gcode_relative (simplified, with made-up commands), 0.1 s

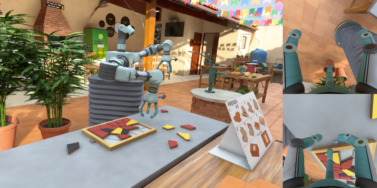R 267 -412 62, -13 12 -98, -1 -99 -12, 45, tips 0 -31 146, 27 16 146, -26 15 146. L 391 279 253, 0 0 -100, 26 -97 0, 142, tips 0 82 147, 71 -41 147, -71 -41 147. Base. Camera 287 -1550 454, -5 97 -23, 100 7 6

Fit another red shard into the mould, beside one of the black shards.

T1 G91 G1 X15.9 Y21.8 Z0.0 A-0.1 B-1.7 C9.2 S47.4
